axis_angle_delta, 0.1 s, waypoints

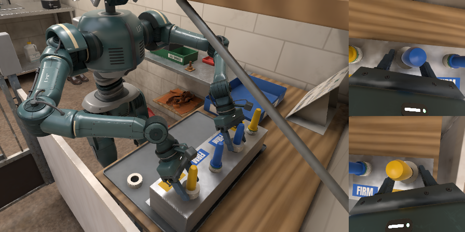R 625 -197 141, 52 16 -84, 27 -96 -1, 63. L 631 73 141, 54 -6 -84, -14 -99 -1, 63. Base. Camera 844 -551 690, -52 62 -58, 75 67 5

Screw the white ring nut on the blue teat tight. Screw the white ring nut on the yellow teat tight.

right position: 0.0 0.0 0.0; rotation: 0.00 -0.01 1.00 11.8
left position: 0.1 0.1 -0.1; rotation: 0.00 0.00 1.00 12.2
base: 0.0 -0.1 0.0
